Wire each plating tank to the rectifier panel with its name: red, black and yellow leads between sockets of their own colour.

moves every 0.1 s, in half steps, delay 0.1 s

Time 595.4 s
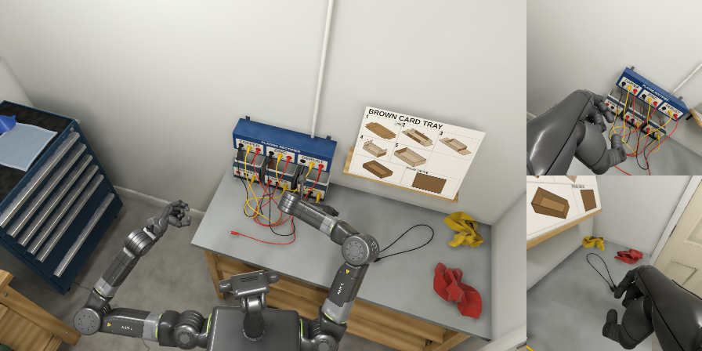C554 R553836444526590536593486467009t517530607i517565608m506543574r490540566l478539560e568783380 L425809428587542526529500404010t517471606i518435608m506457574r490460566l479461560e347835343

hold
hold
R512502495501494501500t500495500i500504500
R516508494501484501500t499489500i499510499
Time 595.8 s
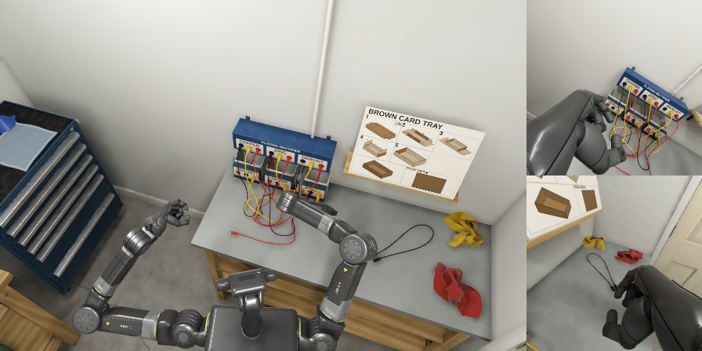C554 R552836444526590536593486467009t517530607i517565608m506543574r490540566l478539560e568783380 L424810428587542526529500404010t517471606i518435608m506457574r490460566l479461560e347835343

R526514490501472501500t498487502i498515502
R539520487501462501500t498488502
R550528484501454501500t499493502
R556532482501446504500
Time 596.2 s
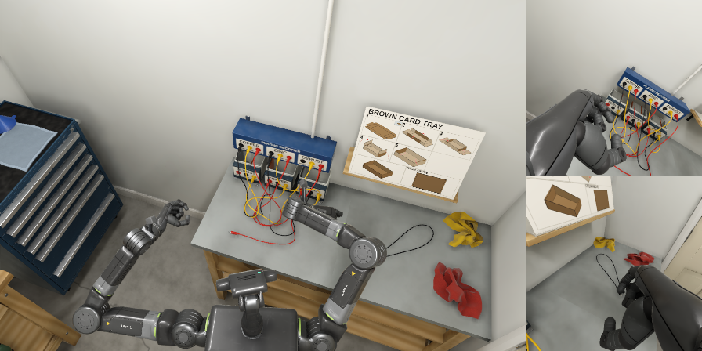C554 R556838443519589540598487483029t516517608i516579610m506544574r490540566l478539560e577784375 L424810428587542526529500404010t517471606i518435608m506457574r490460566l479461560e347835343

R559536482501442504500e628572433
R559534482501440504500e634604431
R559536482501442504500e626626425
R559534482501442504500e611634411
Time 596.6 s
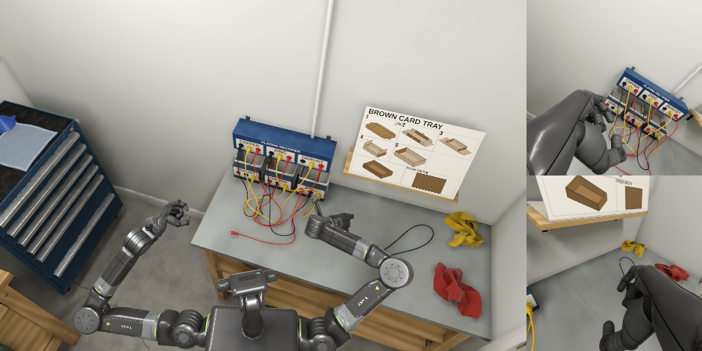C554 R566845440500589545597490520033t515514609i515580610m506544574r490540566l478539560e600797363 L425810428587542526529500404010t517471606i518435608m506457574r490460566l479461560e347835343

R561536481501442504500e592636399
R562534482501442504500
R559534482500442503500
R558536483500440503500
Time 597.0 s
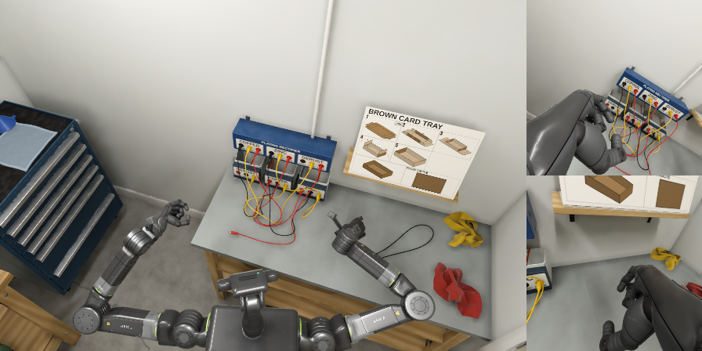C554 R577852437480589542583492556033t515514609i515580610m506544574r490540566l478539560e618822345 L425809428587542526529500404010t517471606i518435608m506457574r490460566l479461560e347835343

R558536483498440504500
R559536485498440504500
R558534483498440504500
R556534485499440501500
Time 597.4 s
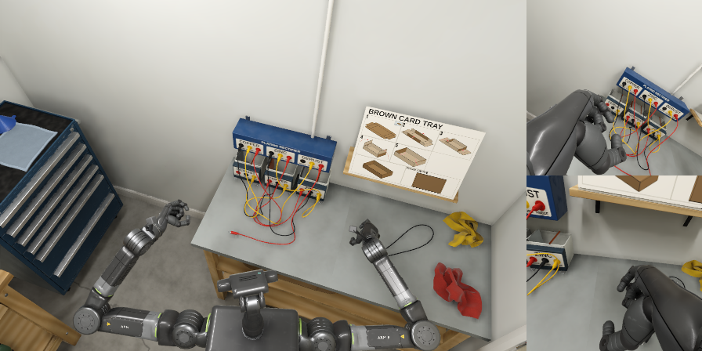C554 R587859433463588529554495584033t515514609i515580610m506544574r490540566l478539560e622839328 L425810428587542526529500404010t517471606i518435608m506457574r490460566l479461560e347835343

R556534485499442501500
R555534486499440501500
R556536485497440503500
R555536486497440503500
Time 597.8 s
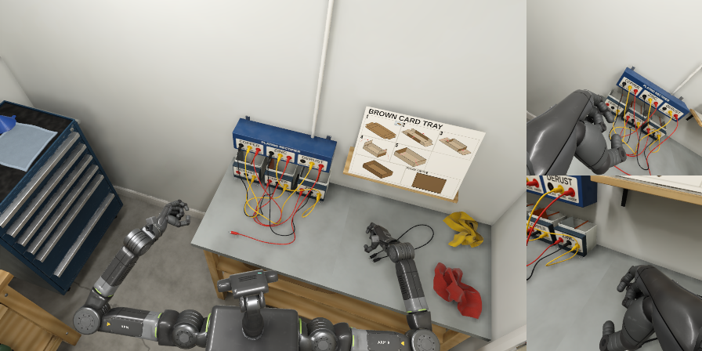C554 R598866429453588511518497598033t515514609i515580610m506544574r490540566l478539560e622843324 L425810428587542526529500404010t517471606i518435608m506457574r490460566l479461560e347835343

R555538486496440501500
R555540486497440500500
R553546484497440500500
R549552486497442500500e487480587 Le500500500
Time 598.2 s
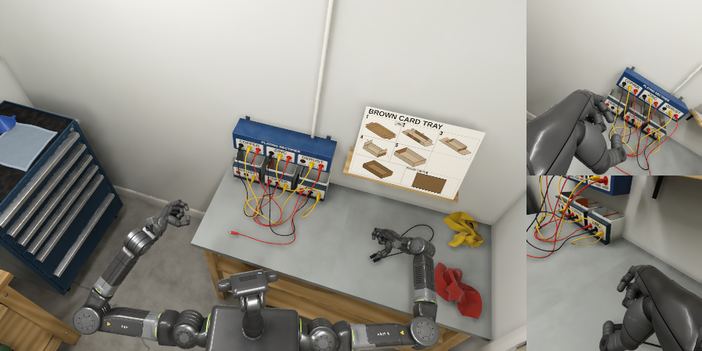C554 R609874425452587490479499598033t515514609i515580610m506544574r490540566l478539560e622837332 L425809428587542526529500404010t517471606i518435608m506457574r490460566l479461560e347835343

R537560491500456500500e486500574
R523568496500472500500e488514556
R510558496500486500500
R503540497
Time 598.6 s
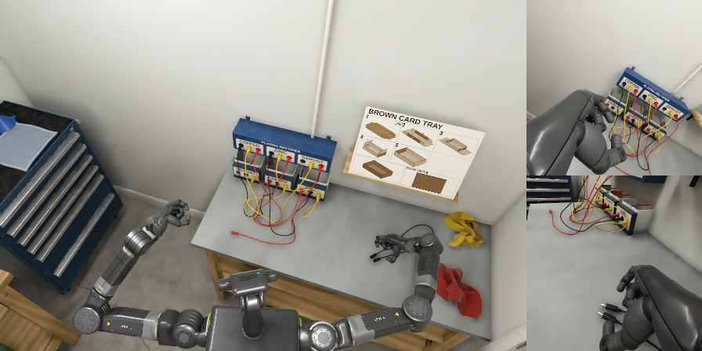C554 R617885423456586475451500587033t515514609i515580610m506544574r490540566l478539560e620836346 L425810428587542526529500404010t517471606i518435608m506457574r490460566l479461560e347835343

R500520497
hold
hold
hold
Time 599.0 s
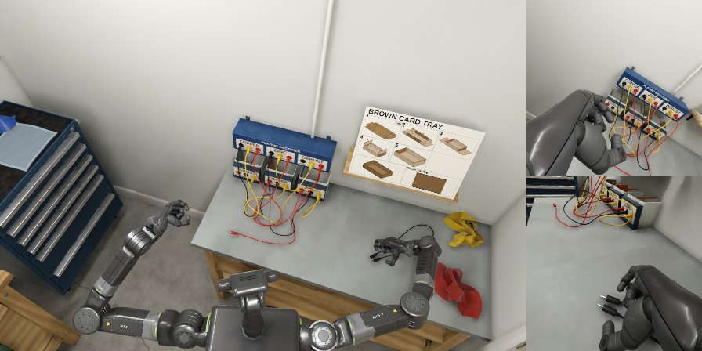C554 R617891422457586474448500586033t515514609i515580610m506544574r490540566l478539560e619837349 L425810428587542526529500404010t517471606i518435608m506457574r490460566l479461560e347835343

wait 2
R496496501
hold
R497496503
hold
